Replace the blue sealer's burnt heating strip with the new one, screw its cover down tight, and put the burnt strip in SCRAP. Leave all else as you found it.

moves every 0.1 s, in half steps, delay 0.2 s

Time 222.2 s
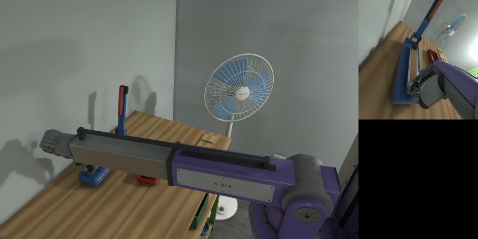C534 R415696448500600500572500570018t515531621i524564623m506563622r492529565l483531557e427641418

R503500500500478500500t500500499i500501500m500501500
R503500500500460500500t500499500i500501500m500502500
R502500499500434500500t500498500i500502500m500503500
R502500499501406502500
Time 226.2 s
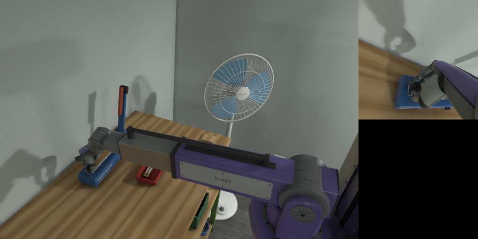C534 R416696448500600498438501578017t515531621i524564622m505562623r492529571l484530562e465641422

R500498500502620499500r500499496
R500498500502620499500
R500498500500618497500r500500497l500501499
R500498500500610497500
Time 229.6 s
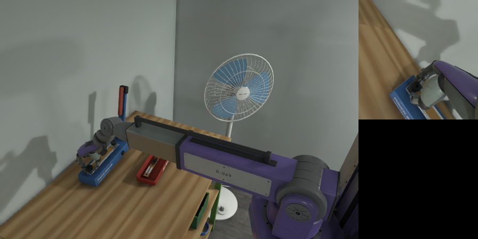C534 R416696448501600501400501494028t515526622i524569623m506569623r492531575l482531568e469641440

R501500502497384500500
R501500502497392500500
R500498500496426498500
hold
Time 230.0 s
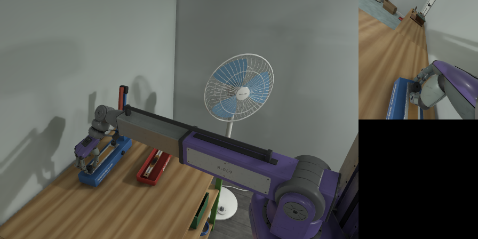C534 R416696448500600501437501423028t515526622i524569623m506569623r492532578l482532570e456641457

R502500499499494498500
hold
hold
R503500500
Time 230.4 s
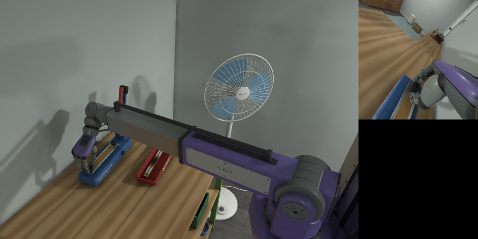C534 R415696448500600500465500406028t515526622i524569623m506569623r492532578l482532570e448641462

hold
R504502499
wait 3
Rt500503500i500497500m500496500
R502500499500502500500t500505500i500496500m500494500
R502500499500504500500t500505500i500495500
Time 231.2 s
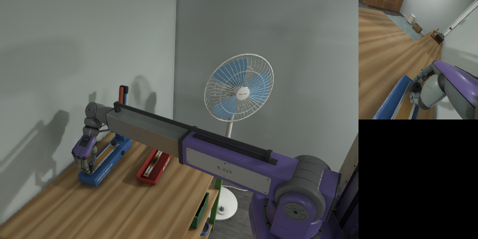C534 R416696448500600500465500406028t515526622i524569623m506569623r492532578l482532570e448641461

R502500499500508500500t500505500i500495500m500495500
R503500500500530500500t500504499i500499500m500497499
R503500500500558500500t501512496i499496499m500493497r500499497l501500498
R503500500500588500500t502520492i498492498m499489495r500499496l502499496
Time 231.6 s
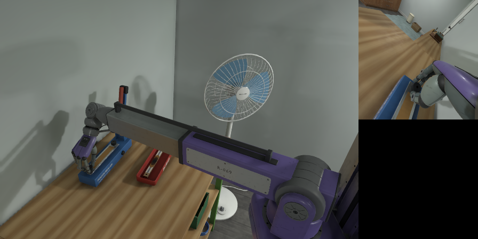C534 R416696448500600500462500408020t515529622i524564623m506565624r492532578l482532570e448641461

R503500500501608502500t503522491i498490497m499487494r500499496
R503500500501616502500t503522491i498489497m499486494r500499496l502500496
R502500499501618502500r500499496l502500496
R502500499501620502500r500499496l501499496
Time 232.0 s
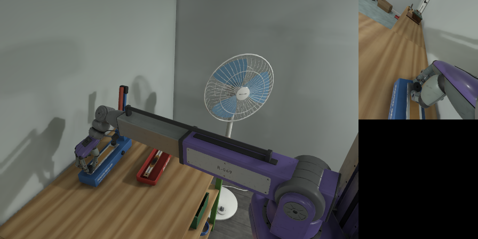C534 R416696448501600500419501441017t515532622i523563623m506564623r492531575l483531567e461641454

R502500499503620503500r500499496l501499496
R502500499503616503500t503521492r500499496l500500496
R502500499503614500500r500499496
R502500499502616499500m500487495r500499496
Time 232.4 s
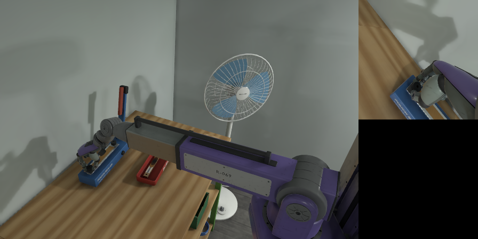C534 R416696448501600499402501520017t515532621i524563623m506564623r492530571l483530562e470641435

R503500500503618500500r500500496l500501498
R501500502504620499500
R501500502503620497500
R500500500502618499500t501521492r500500497
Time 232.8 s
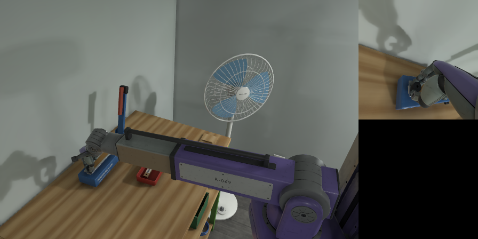C534 R416696448500600498446501584017t516532622i524564623m506564623r492529566l483531558e462641418

R503500500502618499500
R503500500500618497500
R501500502500610497500
R503498500500574497500
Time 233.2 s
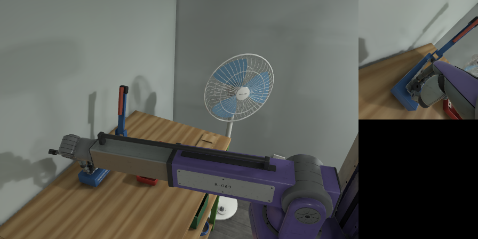C534 R416696448498600500526501597017t516531622i524563623m507563623r492529564l483531557e441641413

R503498500500532497500
hold
R503500500499502498500
hold
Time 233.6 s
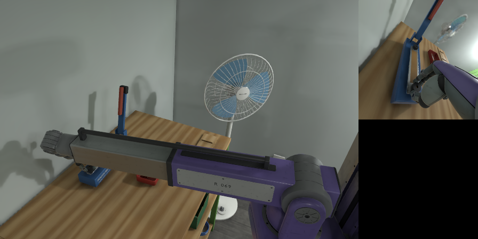C534 R415696448499600501571500570017t515531622i524563623m507563623r492529564l483531557e427641418

hold
R503500500500498500500t501512496i499494499m499493498r500500499
R503500500500496500500t500501500i500499500m500499500r500500499
R503500500500492500500t500499500i500501500m500501500r499500500
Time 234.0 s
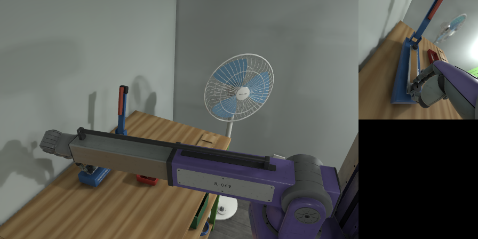C534 R415696448500600500572500570017t515531622i524563623m507563623r492529564l483531557e427641418

R503500500500486500500r499500500
R503500500500466500500t500500499i500501500m500501500r500500499
R503500500500444500500t500500499i500501500m500501500r501500500
R502500499500416500500t499496500i500504500m500505500
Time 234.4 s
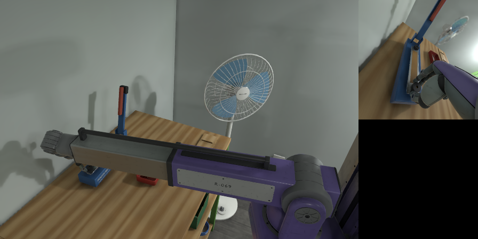C534 R416696448500600500568500574021t515529622i524564623m506565623r492529564l483531557e428641418

R503500500500394500500t499496500i500505500r499501505l500499505
R504500499501384502500r499501506l500499507
R503500500500382503500t500499500m500501499l500500506
R502500499500380503500r500500506l500500506
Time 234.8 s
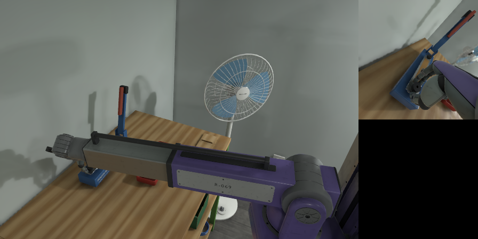C534 R415696448501600499521500598027t515526622i524568623m506569623r493529565l483531558e442641413

R503498500500380503500t500501500r500500505l500502508
R503498500500384503500r500500505
R503498503500384503500r499501503l500502504
R503498503500384503500l500501502
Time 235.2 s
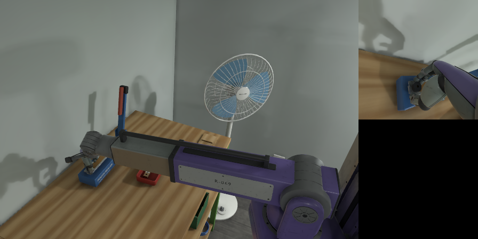C534 R416696448502600499442501581030t515525622i524570623m506570623r492530574l482531566e462641418

R501498504498384504500r499501501
R500498503497382503500
R500498503497380503500
R501498502497380503500
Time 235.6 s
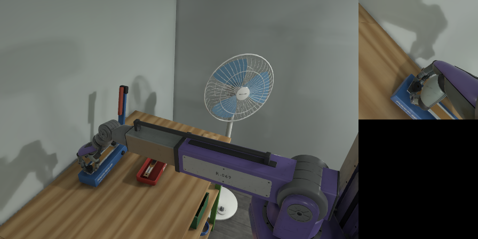C534 R416696448502600501401502514029t515525622i524570623m506570623r491531578l482532570e470641435

R501498502496380501500
R501498502497384500500
R500498503497392500500
R501498502497428500500
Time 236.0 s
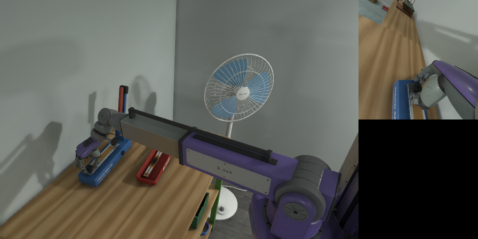C534 R416696448500600501422501437029t515525622i524570623m506570623r491531578l481532570e460641454

R500498500497468500500
hold
hold
hold
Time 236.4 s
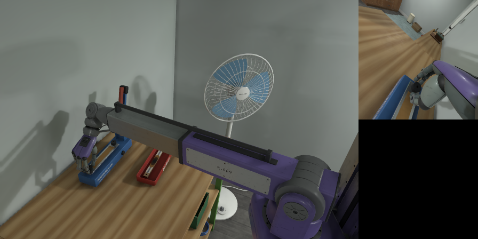C534 R416696448500600500464500407029t515525622i524570623m506570623r491531578l481532570e448641461

hold
Rt500501500i500499500
R503502500t500505500i500495500m500496500
R503502500500502500500
R503500500500510500500t500505500i500495500m500496500
R502500499500532500500t500499500i500496500m500496501
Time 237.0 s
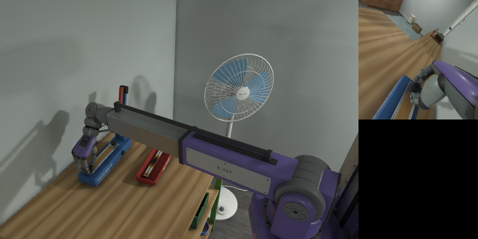C534 R416696448500600500464500407027t515527622i524568623m506569623r491531578l481532570e448641461

R502500499500558500500m500496501
R503500500500586500500t501506498m500499499
R503500500500606500500t502515495i499494498m500496497r500499497l501499498
R503500500501616502500t503522492i498490497m499491495r501499496l502499496
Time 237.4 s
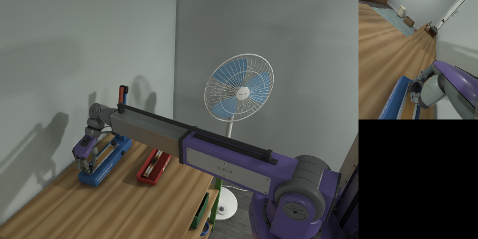C534 R415696448501600500445500416021t515527622i524563623m506564624r491531578l481532570e453641459

R503500500501620502500t503521492i498489497m499489495r501499496
R503498500501620502500i498489497r500499496l502500496
R502498499503618503500t502519493i498488497r500499496l502500496
R502498499504616502500r500499496
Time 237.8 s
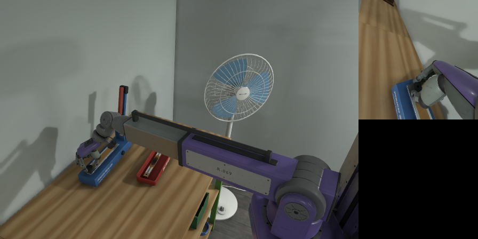C534 R416697448502600499402501478017t515532621i524563623m506565622r492530575l483531567e467642445

R500498500503616500500r500499496l501499496
R500498500503616500500r500499496l500499496
R501498502503616500500
R501498502504618499500m500490497r500499496l500500497
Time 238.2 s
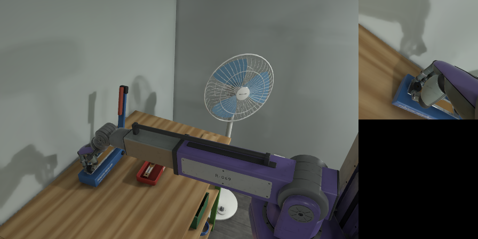C534 R416696448501600498417502556016t514532621i525563623m506564622r492529571l484531562e468641425

R501498502503620497500
R501498502502620499500m500491497r500500496
R503500503502620499500
R503500500500618497500
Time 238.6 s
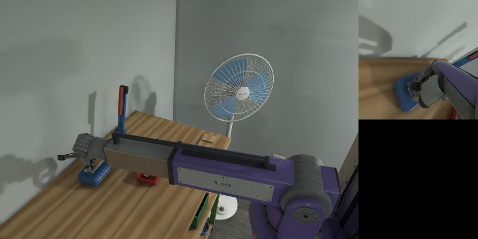C534 R415696448499600499485501599016t515532621i525563623m506564622r492528567l483530558e452641414

R503498500500610497500
R503498500500574497500
hold
hold
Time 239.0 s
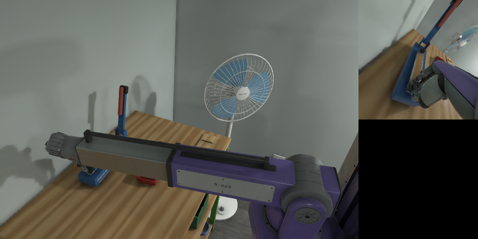C534 R415696448499600500562501579016t515532621i525562623m506564622r492528566l483530557e431641416

R504498502499500498500
hold
Rt501511496i498493498m500496498
R504500499500498500500t500501500i500499500m500499500r500500499
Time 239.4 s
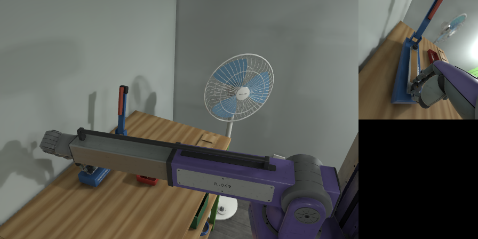C534 R415696448500600501572500570016t515532621i525562623m506564622r492528566l483530557e427641418

R504500499500494500500t500499500i500501500m500501500r500500501
R503498500500490500500i500501500r499500500
R503500500499478498500i500501500m500501500r500500499
R503500500500462500500t500500499i500501500m500502500r500500499
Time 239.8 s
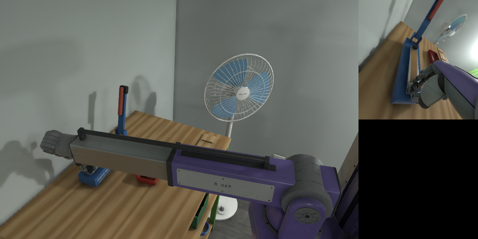C534 R416696448500600501570500571020t515529622i525563623m506564623r492528566l483530557e427641418

R503502500500438500500t500497499i500504500m500504500
R503500500498410501500
R502500499498388501500t499497500m500502500
R502500499501382502500t499499500r500501502l500500502
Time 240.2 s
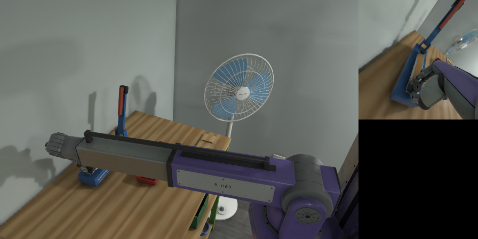C534 R416696448500600500544500590025t515527621i525566623m506567623r492528566l483530557e433641415

R503500500501380502500t500500501i499501500r500500503l499500505
R503500500500380503500i499501500m500501500r499502506l499501510
R503498500500380503500i499501500r499502506
R501498502501382504500r500501505l500501505
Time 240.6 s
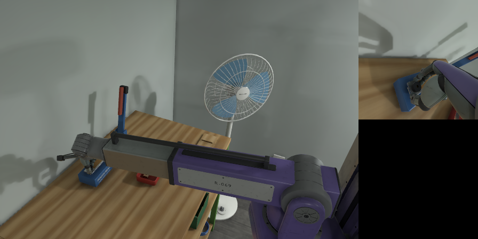C534 R416697448502600499465501594028t515526622i524568623m506569623r492528569l483530560e454641414

R503498503501386504500i500501500r500501503l500501502
R503498503498388504500r500501503l500501502
R501498502497386503500l500501503
R500498503497384503500r500501502l500501504
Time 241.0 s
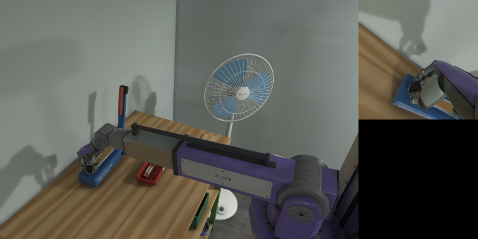C534 R416697448502600501408501539028t515526622i524569623m506570623r492530575l482531567e468641427

R500498503498382504500l500501502
R500498503497384503500l500500502
R501498502498402501500
R501498502498442501500
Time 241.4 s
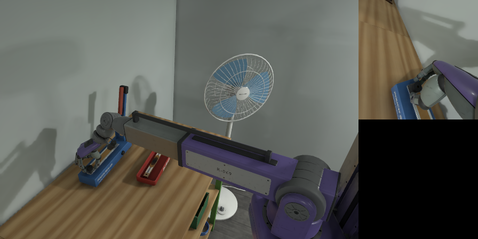C534 R416697448501600501408501461029t515526622i524570623m506570623r492532578l482532570e467641446

hold
hold
hold
hold
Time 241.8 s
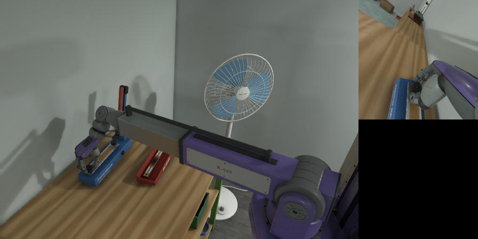C534 R416696448500600500427500431029t515526622i524570623m506570623r492532578l482532571e459641455

hold
hold
R500500500
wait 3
Rt500503500i500498500m501498500
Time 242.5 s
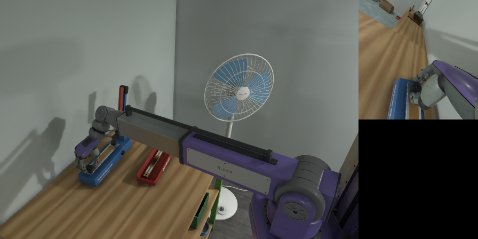C534 R415696448500600500427500432029t515526622i524570623m506570623r492532578l482532571e459641456

R502500499500502500500t500505500i500495500m501496500
Rt500505500m500496500
R503500500500508500500t500505500i500495500m500496500
R503500500500528500500t500500499i500496500m500496501
R503502500500554500500t501506498i499497499m500498499l501500499
R502502499500582500500t502515494i498493498m499495497r500499496l501500497
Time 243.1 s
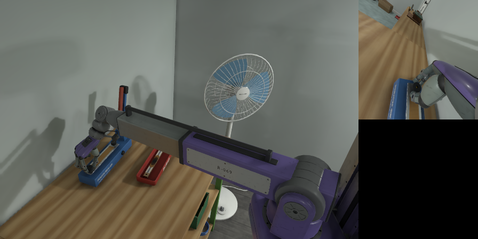C534 R415696448500600500425500433021t515529622i524565623m506565623r492532578l482532571e459641455

R503500500500604500500t504523491i498490497m499492495l502499496
R502500499501616502500i498489497m500492496r500499496l502499496
R502498499501618502500m500492497r500499496l502500496
R500498497503616503500r500499496l501499496
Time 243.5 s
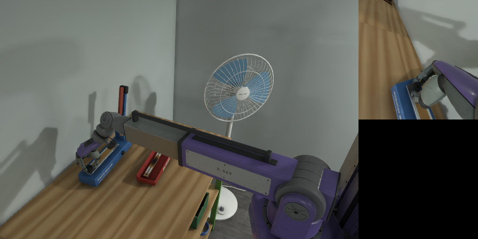C534 R416697448502600499402501480017t514531621i524564623m506563622r492531575l482532568e467642444

R500498497503614500500r500499496l501499496
R500498497503614500500r500499496l501499496
R500498500503618500500r500499496l501500496
R500498500503620500500t505520493r500499496
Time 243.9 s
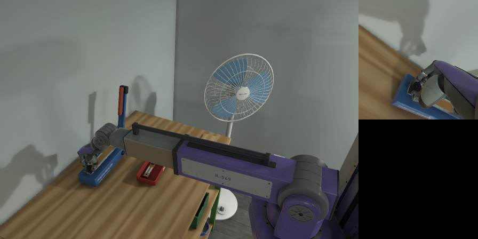C534 R416697448501600498418501557017t514532621i523564623m506563622r492530572l483530563e468641425

R500498500503620497500r500499496l500500498
R500498500503620497500r500500496l500501498
R501498502502620499500
R501498502500616497500
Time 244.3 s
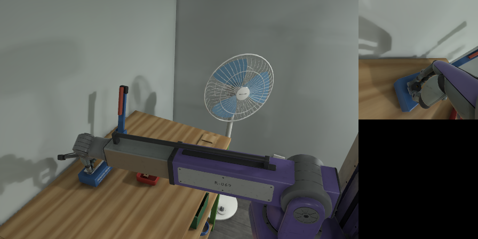C534 R416697448499600499486501599017t513532621i523564623m506563622r492529567l483530559e452641414

R501498502500608497500t508520492r499500497
R501498502500572497500
R503498500500532497500
Rt512520492m499489495
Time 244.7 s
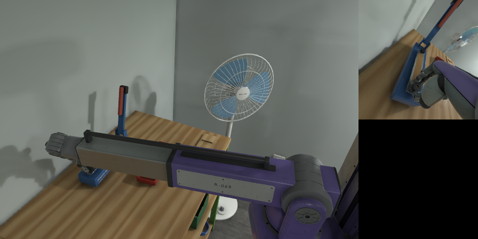C534 R415696448499600500561501579017t510532621i524563623m506564622r492529565l483531557e431641416

hold
Rt513520492m499489496
hold
Rt514521492i498489497m500491497
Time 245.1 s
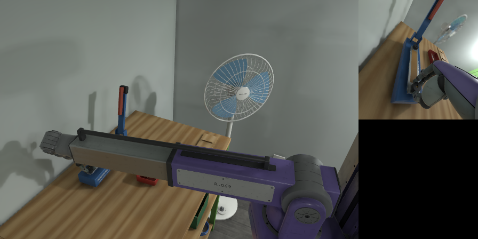C534 R415696448500600501571500571016t510532621i524563623m505564622r492529564l483531557e427641418

R503498503
hold
R503498503
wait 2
Rt508512496i498494498m500495498r500500499
Rt501501500i500499500m500499500r500500499l501500500
R503496503t500499500i500501500m500501500r499500500l499500500
Rr499500500l500500501
R501500502500502500500t501500500i500501500m500501500r500500499l500500501
Rt501500499i500502500m500502500r501500500l501500500
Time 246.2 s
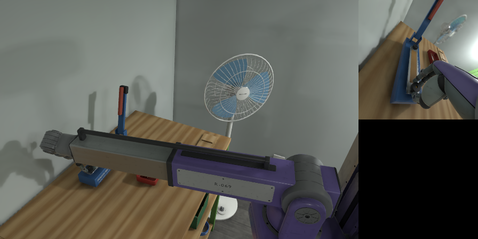C534 R416696448500600500571500570020t510529622i525564623m506564622r492529564l483531556e427641418

Rt501497499i500505500m500505500
Rt503492499i500509500m500509500r500500503l500500502
Rt504489500i499511500m500511500r499501509l500500505
Rt503489500i499512500m501512500l500501508
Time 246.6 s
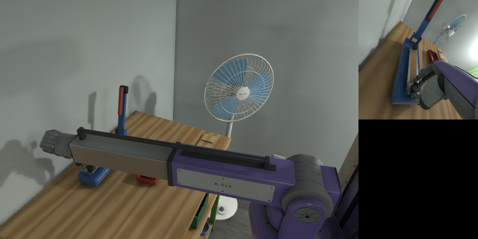C534 R416696448500600500572499570024t511527621i525566623m506566622r492529564l482531556e427641418

Rt502490501i499512501m501512501r499502509l500500510
Rt501490500i500512500m500512500r500502506l500501509
Rt500489500i500511499m500512500r500501503l500500505
Rt500489500i500511498m500511500r500501501l500501502
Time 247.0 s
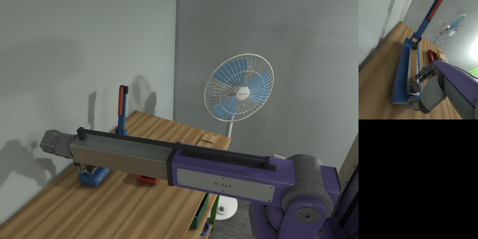C534 R416696448500600500572499570050t515515621i524580623m506581623r491530574l482531564e427641418

Rt500489500i500511497m500511500l500501502
Rt500489500i500510497m500511500
Rt500488500i500509497m500510500
hold
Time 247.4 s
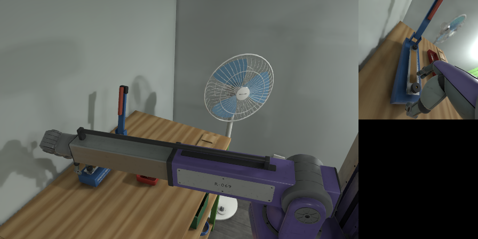C534 R416696448500600500572500570078t515502622i524595622m506595623r491531578l482532569e427641418

Ri500503499
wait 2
R501498502
R503490500
R503476500
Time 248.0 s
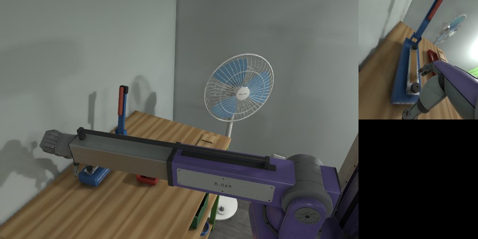C534 R416696448500600500572500570093t515490622i524604619m506605623r491532578l482532570e427641418

R502466499503494500500
R502462499513482500500
R502464496518472501500
R503466495520470499500
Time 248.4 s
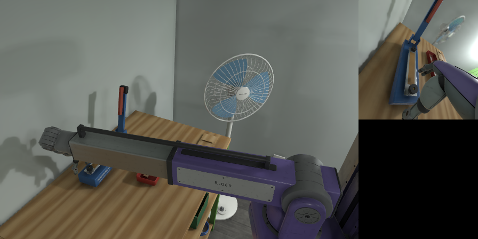C534 R416692448500600501571499571093t515490622i524604619m506605623r491532578l482532570e427638418

R503466495522470498500
R503466495522470498500
R505466493523468500500
R507468492523468500500
